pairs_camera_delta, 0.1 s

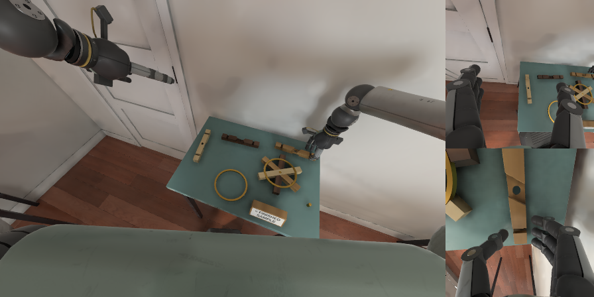R 429 21 713, 0 58 82, 39 -75 53, 40, tips 0 -29 145, 23 28 147, 0 28 147, -23 28 147. L -220 -211 429, 30 -16 94, 93 28 -25, 126, tips 0 76 145, 23 -74 147, 0 -74 147, -23 -74 147. Base. Camera 637, 0 -57 -82

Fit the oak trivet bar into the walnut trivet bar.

R: position x=+0 y=+8 z=+12 rotation rx=+0.1 ry=+0.1 rz=+0.0 grip=-5 thumb thumb_x=+0 thumb_y=+4 thumb_z=+0 index index_x=+0 index_y=-4 index_z=+0 middle middle_x=+0 middle_y=-4 middle_z=+0 ring ring_x=+0 ring_y=-4 ring_z=+0 | L: position x=+0 y=+0 z=+0 | base forward=+0 left=+0 turn_left=+0.0
